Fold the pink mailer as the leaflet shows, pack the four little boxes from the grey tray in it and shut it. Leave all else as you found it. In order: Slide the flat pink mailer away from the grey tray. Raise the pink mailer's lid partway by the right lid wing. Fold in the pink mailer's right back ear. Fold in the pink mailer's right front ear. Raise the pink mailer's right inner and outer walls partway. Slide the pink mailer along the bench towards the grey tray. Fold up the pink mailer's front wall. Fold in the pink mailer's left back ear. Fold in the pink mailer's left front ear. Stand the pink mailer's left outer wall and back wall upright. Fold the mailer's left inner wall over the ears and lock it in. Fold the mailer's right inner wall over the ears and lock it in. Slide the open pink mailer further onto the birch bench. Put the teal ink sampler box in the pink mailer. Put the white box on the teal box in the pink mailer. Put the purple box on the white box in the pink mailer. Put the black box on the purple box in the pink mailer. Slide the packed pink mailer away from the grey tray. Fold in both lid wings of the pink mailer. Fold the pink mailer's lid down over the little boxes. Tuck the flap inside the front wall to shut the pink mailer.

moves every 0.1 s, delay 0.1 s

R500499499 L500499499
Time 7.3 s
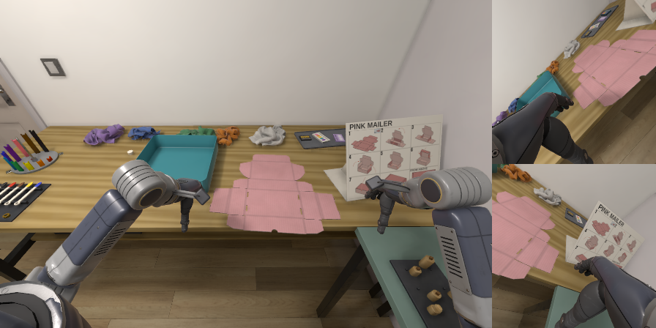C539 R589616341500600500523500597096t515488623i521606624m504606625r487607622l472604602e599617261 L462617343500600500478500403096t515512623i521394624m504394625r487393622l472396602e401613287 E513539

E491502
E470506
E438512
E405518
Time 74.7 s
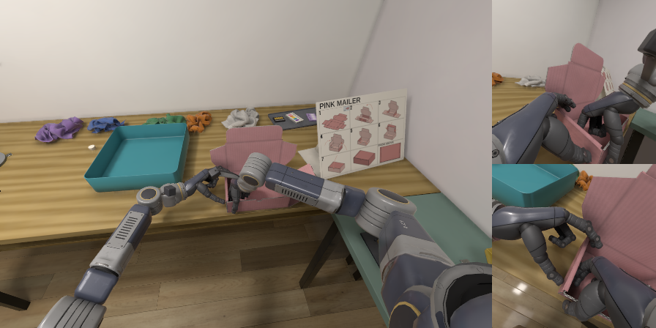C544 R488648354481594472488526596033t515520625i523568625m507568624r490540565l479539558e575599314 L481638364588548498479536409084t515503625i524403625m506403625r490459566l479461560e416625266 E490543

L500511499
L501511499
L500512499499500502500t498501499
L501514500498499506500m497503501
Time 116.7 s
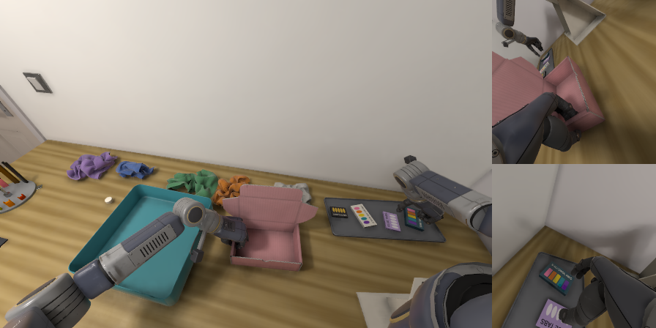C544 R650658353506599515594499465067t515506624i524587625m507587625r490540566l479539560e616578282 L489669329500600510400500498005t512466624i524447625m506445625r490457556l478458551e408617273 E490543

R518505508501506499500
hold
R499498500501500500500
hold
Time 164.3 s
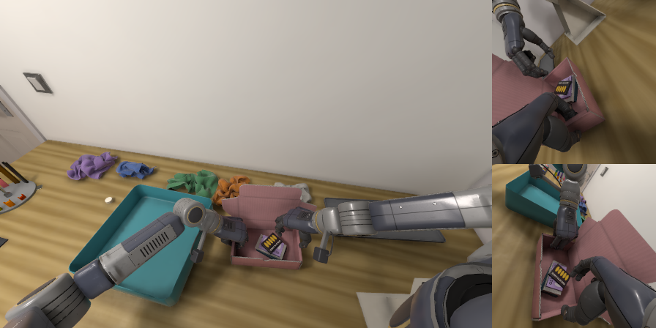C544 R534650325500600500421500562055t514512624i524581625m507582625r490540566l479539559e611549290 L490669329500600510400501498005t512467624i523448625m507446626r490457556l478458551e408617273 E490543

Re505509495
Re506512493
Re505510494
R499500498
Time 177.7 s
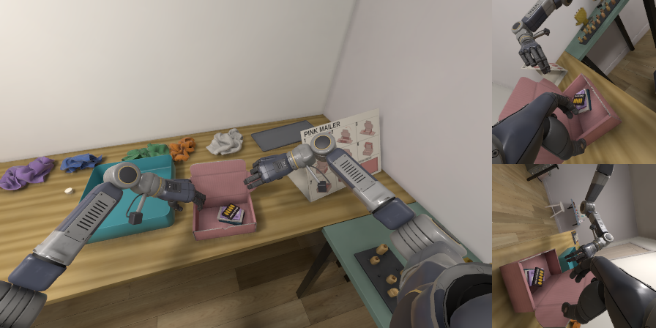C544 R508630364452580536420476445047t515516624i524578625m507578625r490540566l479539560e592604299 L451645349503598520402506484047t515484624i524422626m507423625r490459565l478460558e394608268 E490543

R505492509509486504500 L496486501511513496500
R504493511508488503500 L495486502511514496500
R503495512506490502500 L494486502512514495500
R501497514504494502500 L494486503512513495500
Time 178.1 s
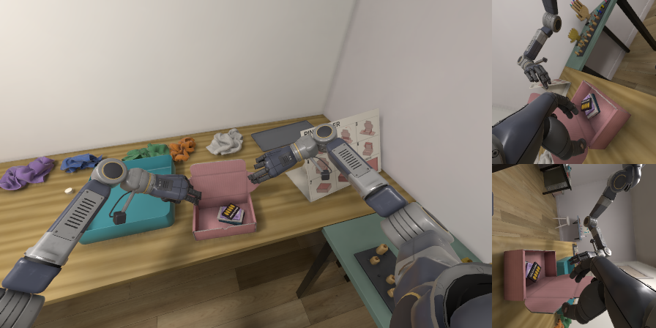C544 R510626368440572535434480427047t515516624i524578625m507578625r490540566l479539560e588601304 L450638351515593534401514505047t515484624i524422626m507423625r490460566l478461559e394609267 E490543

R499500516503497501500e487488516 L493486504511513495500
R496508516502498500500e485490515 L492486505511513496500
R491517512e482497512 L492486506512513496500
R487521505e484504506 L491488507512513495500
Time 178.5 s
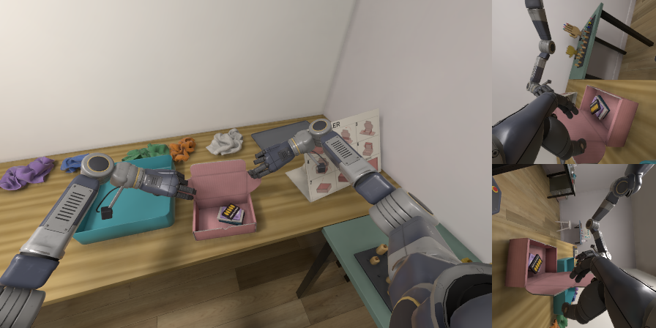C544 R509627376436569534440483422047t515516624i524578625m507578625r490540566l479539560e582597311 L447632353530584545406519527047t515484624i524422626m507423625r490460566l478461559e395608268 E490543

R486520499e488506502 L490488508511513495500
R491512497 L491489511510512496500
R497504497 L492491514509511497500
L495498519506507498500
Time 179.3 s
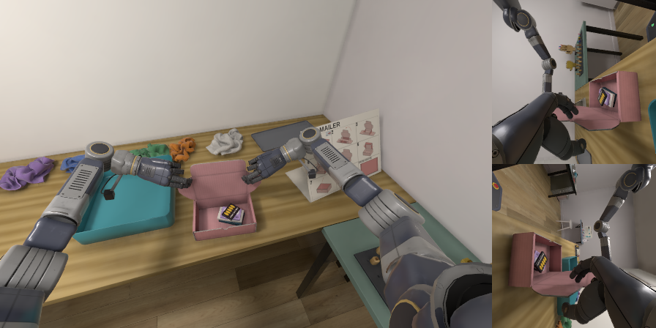C544 R504635377436569534440483422047t515516624i524578625m507578625r490540566l479539560e578600311 L445632367550569552418518555047t515484624i524422626m506423625r490460566l478461559e401601281 E490543

L504506499
hold
R500499499
R500499499500501500500 L501499499500499500500
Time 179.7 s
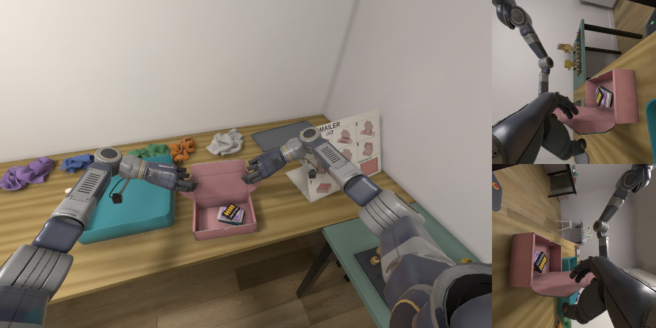C544 R504635377436569534440483422047t515516624i524578625m507578625r490540566l479539560e578600312 L447635367550569553418517554047t515484624i524422626m506423625r490460566l478461559e402602282 E490543

R499499498499507499500 L503499499499494501500
R498499497498513498500 L504499498497488502500
R498498495498516498500 L505498496497485502500
R498498494497517498500 L505498496497483501500
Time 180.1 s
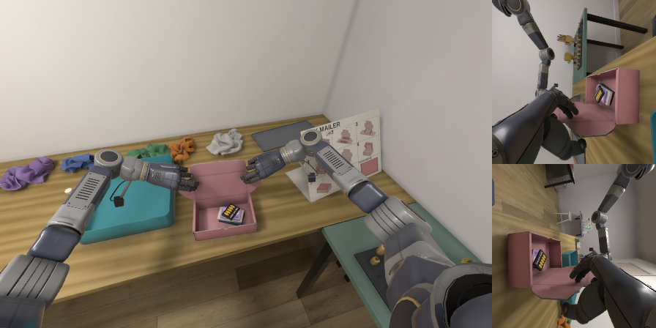C544 R504635376441571539432483428047t515516624i524578625m507578625r490540566l479539560e581602308 L448635367543571555413517546047t515484624i524422626m506423625r490460566l478461559e401605278 E490543

R497498494497518499500e514509484 L505499496497483499500
R497499494496518500500e513508484 L505499495497483498500
R497499493496518501500e511508484 L505498494497482498500
R497499492496517501500m499500500e510507485 L505498494497482498500t502498501
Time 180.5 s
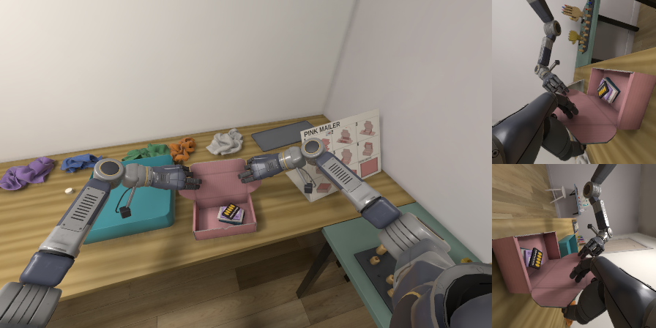C544 R503635375456575550414481453048t514515624i524578625m507577625r490540566l479539560e587606301 L450635366527574561404519518048t514486624i524422626m507422625r490460566l478461559e399611270 E490543

R497498492496517502500e509506486 L506498493497482497500
R496498492496518502500t502502500 L506498493497482497500m499499500
R495498493496518503500m499501501 L507498494497483496500t502497500e501508486
R493498493496517504500t503503501 L508498496497483495500t503497500e502507489
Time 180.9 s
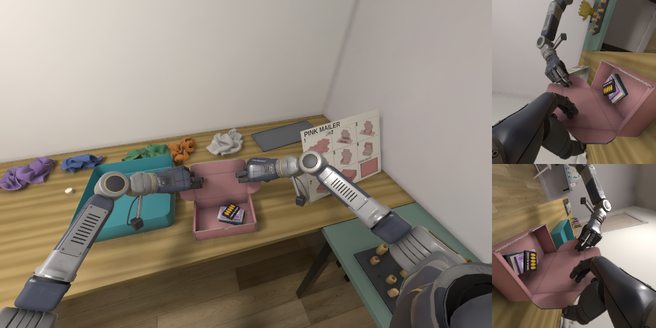C544 R502635372468577556405477478048t513514624i524578625m506577625r490540566l479539560e592609294 L451635364513576563403523491048t514485625i524422626m507423625r490460566l478461559e399617261 E490543

R490498493496516505500 L511498497497483494500m499499500e505509491
R488498493495515506500m500502500 L514498497497485493500t503497499e508510493
R487498493495513506500t503504500 L514498497498487493500
R488499494496511504500 L513498498498489494500
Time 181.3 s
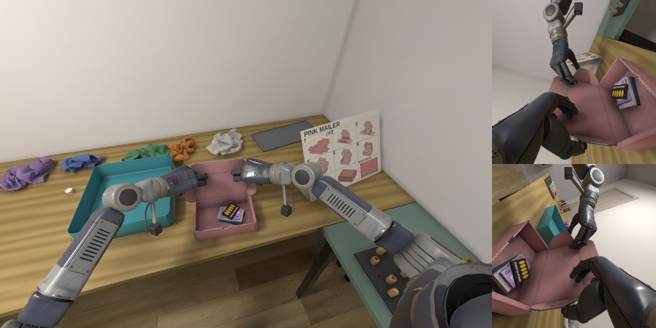C544 R498634370476578557405469502050t514513625i524578625m506578625r490540566l479539560e593611291 L456634363505578562411531468048t515486625i524422626m506423625r490460566l478461559e401621257 E490543

R492499495498506502500m501500500 L509498499t502495500m500498501
R497499497499502501500t503506499 L503499499500498499500t502495500m500497501
Lt502495500
Lt503495500m500497501
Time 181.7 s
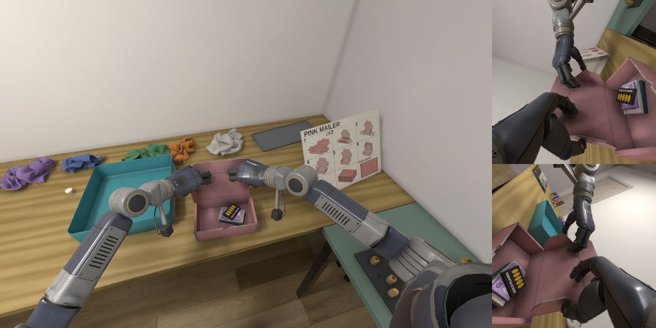C544 R496633369477579557407466511049t515514625i524578625m507578625r490540566l479539560e591613290 L458633363504579562415534461047t514485624i524422626m506423625r490460566l478461559e404623255 E490543

Rt502505499m499500500 L501500499
Lm500497501
hold
Lm500497501
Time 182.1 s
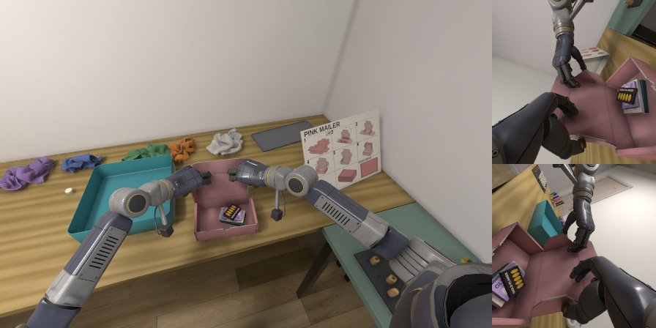C544 R496633369477579557407466511047t516516624i524578625m506578625r490540566l479539560e591613290 L458633363504579562415535461046t514484624i524422626m506423625r490460566l478461559e404623255 E490543

hold
R501500499501500503500t501505500 L500500498501500497500
R503499498502501509500 L499499497504499492500t504497499m499497500
R504498497503502514500 L498499496507498488500
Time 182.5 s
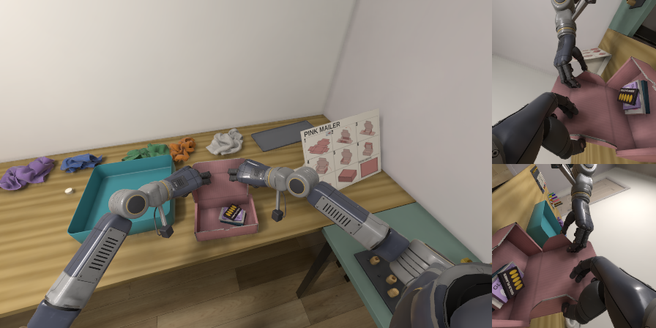C544 R496633369475577558408462510047t515516624i524578625m506578625r490540566l479539560e591614289 L458633363506577563416538461046t514483624i524422626m507422626r490460566l478461559e404624254 E490543

R505498497503502517500 L497498495508497485500
R506499498503502518500 L496498496509496484500
R506499499504502518500 L496499497509496484500t503498500m500499500
R505499499504502518500 L497500497508497484500
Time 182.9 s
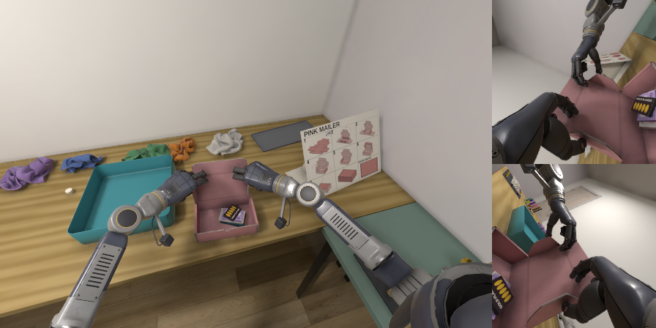C544 R498632368458566562421439511046t515517624i524578625m506578625r490540566l479539560e589622278 L457632362519566573429560464047t516483624i524422626m506420625r490460566l478461559e412631245 E490543

R505499499503503518500t501503500 L496500497507497483500m500501500
R505499498502503518500 L496500497507497483500t501497500m500502500
R505500498502502518500t501502500 L496500496506497483500
R504501498501502518500 L497501496506497483500t501498501
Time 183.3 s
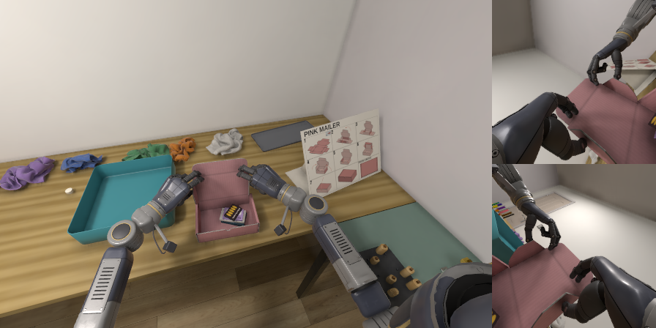C544 R500631369445550567441420511046t515517624i524578625m506578625r490540566l479539560e573634264 L456631361530551580448580468047t516484624i524422626m506421625r490460566l478461559e424636238 E490543

R504501498500503517500 L497501497506497483500t501498501
R504501498500504517500 L496501498506496484500
R504500498499505516500t502502500 L496501498505495484500t501498500
R503501498496505515500t502501500 L497501498503495484500
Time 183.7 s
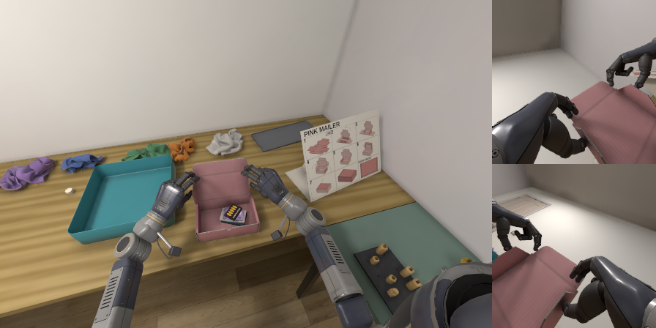C544 R502631369438534571465407514046t514517624i524578625m506578625r490540566l479539560e561638257 L454631361536536586472592473046t516483625i524422626m506422625r490460566l478461559e433639236 E490543

R503501499494505515500 L497501498501495484500
R503501499492506515500 L497501499498494484500
R503501500491505515500t503500500 L497501500496495483500t501499500
R503501500490504514500 L497501500495496483500
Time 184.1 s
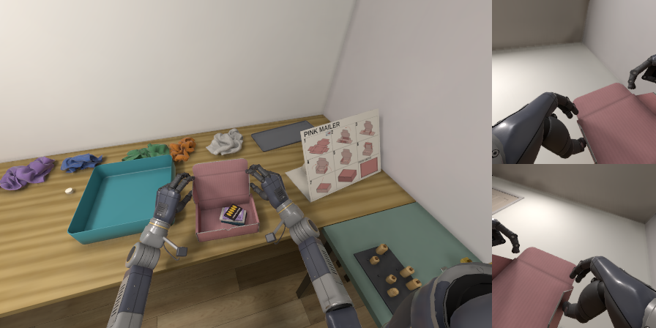C544 R503631369438528573485404524045t514518624i524578625m506578625r490540566l479539560e554639252 L452631361536528589494596472046t515483625i524422626m506422625r490460566l478461559e439639233 E490543

R502501501489503514500t503499500 L497501500494496483500t502500500
R502500502488502513500 L497500501492498484500t502501499
R501500502487500511500t503498500 L497500502491500485500
R500500503487497509500 L498500502490502487500
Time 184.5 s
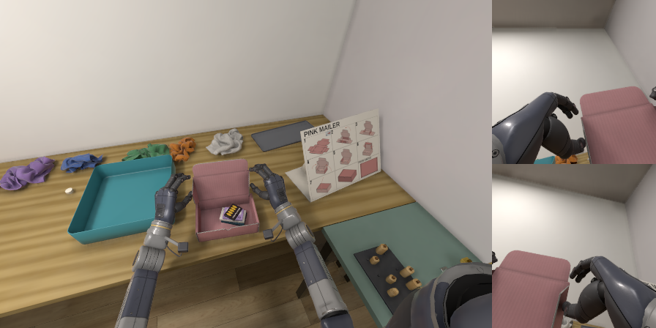C544 R505632371436528572508410542046t514517624i524578625m506578625r490540566l479539560e551639249 L450632361539528588522590461046t514483624i524422626m506422625r490460566l478461559e442639231 E490543

R499500503486494507500 L500501502488505489500t503501500
R499500504485492506500t504498501e516499510 L500500504487507491500
R500500505485491504500 L499500505486508492500t504502501e478498507
R500500505486491502500 L499500505486508493500e469496509
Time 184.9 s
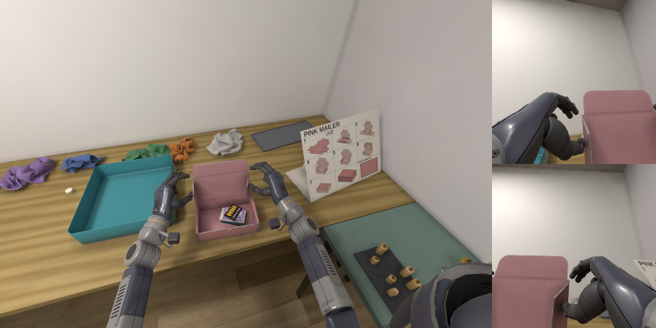C544 R505633372427535559512422561047t515516624i524578625m506578625r490540566l479539560e554639251 L450633363550537578531577444046t514483624i524422626m506422625r490460566l478461559e440639232 E490543

R498500504487491500500t503498500 L499500504487508495500t505501501e463494510
R497499503488489497500 L501499504489510498500e456490513
R496499502490487494500 L502499504490512501500t504501500
R495499502493486493500 L504499504491514504500
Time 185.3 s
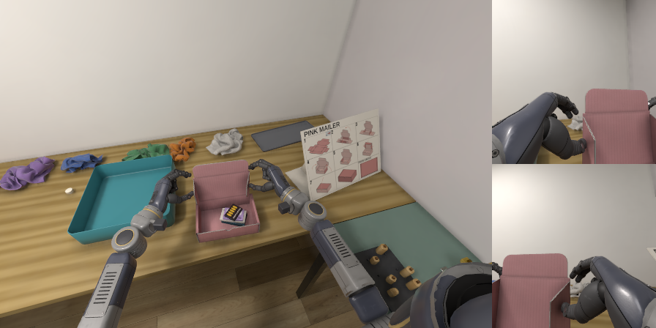C544 R504634374421547539499435576048t516515624i524578625m506578625r490540566l479539560e572635261 L450634365562548563525563427047t515485625i524422626m506422625r490460566l478461559e425637236 E490543

R494499502494486492500 L505499504492515506500
R493498501495486491500t502500500 L506499503493515507500
R493498501496486490500 L506498503493514508500
R493498501496486491500 L506498503494513508500
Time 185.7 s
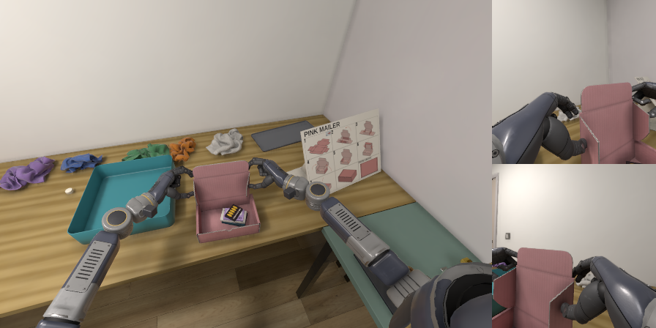C544 R502634374422560518474444578049t516514624i524578625m506578625r490540566l479539560e588623277 L452635366568561541502555417047t516485624i524422626m506422625r490460566l478461559e407628246 E490543

R493498501496487492500t501501500 L506498503495512506500e482480524
R495498501498490494500t501502500 L504498501497508504500t502499501e489485517
L502498500
Lt501497500
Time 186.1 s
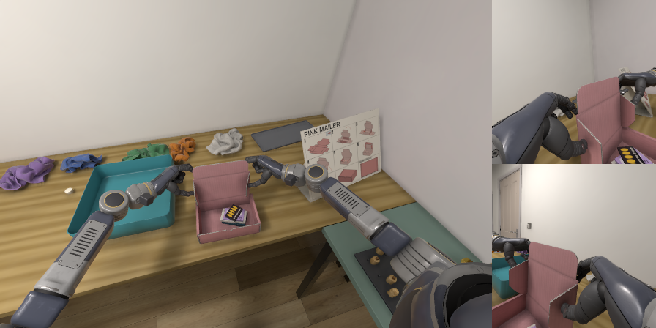C544 R500634374428569502455451575049t515514624i524578625m506578625r490540566l479539560e592613289 L453635366567569527484549414049t516486625i524422626m506422625r490460566l478461559e399619255 E490543

R499499498500500500500t502503500
hold
Lt502497500
R499500497501498501500 L501500498502504501500
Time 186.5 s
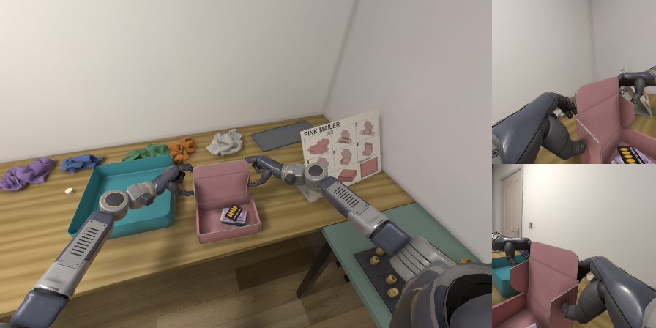C544 R500634374428569501455451574048t515515624i524578625m506578625r490540566l479539560e591613290 L453634366567569527484549414048t515485625i524422626m506422625r490460566l478461559e398619255 E490543

R499500495504494502500t502503500 L503500495504510502500t502497500
R499500493506491502500 L505500494506515503500t502497500
R499500493507489502500 L506500494507517504500
R499501493507489502500e493502506 L506500494508517504500
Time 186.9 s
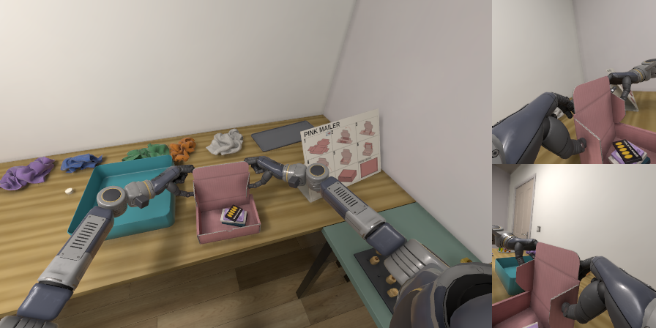C544 R500635372426568498448446566047t515516624i524578625m506578625r490540566l479539560e589615290 L455635365569570520468553422046t515483625i524422626m506422625r490460566l478461559e400619258 E490543

R499501493506489502500t503502500 L506500493508517503500
R500501491507489503500 L506500491508516503500
R500502488509488504500 L506501489509515503500t501499500
R501504485511488505500 L506503486510514503500e502496508
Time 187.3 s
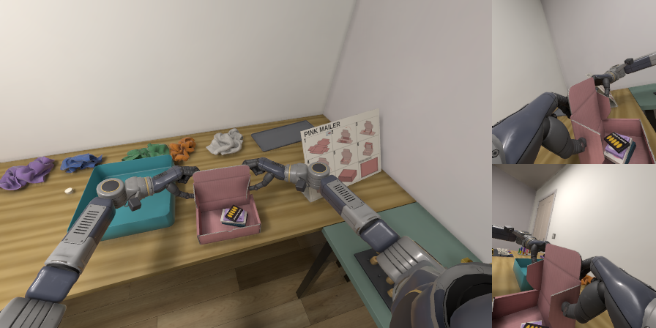C544 R500635369425565492441437550046t516517624i524578625m506578625r490540566l479539560e586616292 L457635361569572511448560439046t516483625i524422626m506422625r490460566l478461559e401617264 E490543

R501507483512489505500 L506505483511512502500t500500499e502500502
R502510482513490505500t501501500 L506508481512510502500e503505496
R503512482514491505500 L506511481513508502500t499499499i500500499
R503513483513492505500t500500501 L506512482512506502500t499498500
